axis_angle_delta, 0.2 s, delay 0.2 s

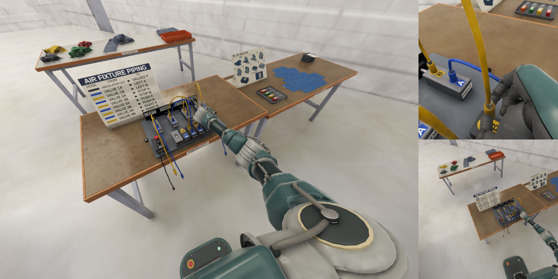R 778 -260 957, 56 20 -80, 33 -94 -1, 2, tips 18 34 106, 18 58 109, 7 44 66, -10 41 59, -20 36 57. Base. Head -23 50. Camera 126 -33 1562, 58 -25 -77, -39 -92 0

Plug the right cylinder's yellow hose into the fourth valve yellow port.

position: 0.1 -0.1 -0.3; rotation: -0.52 -0.58 -0.63 0.3; gripper: 0.0; thumb: 0.1 1.2 -0.6; index: 0.4 -1.5 -0.9; middle: 0.0 0.0 0.1; ring: 0.0 -0.1 0.0; little: 0.1 0.1 0.0
base: 0.0 0.0 0.0
head: 0.1 -0.1
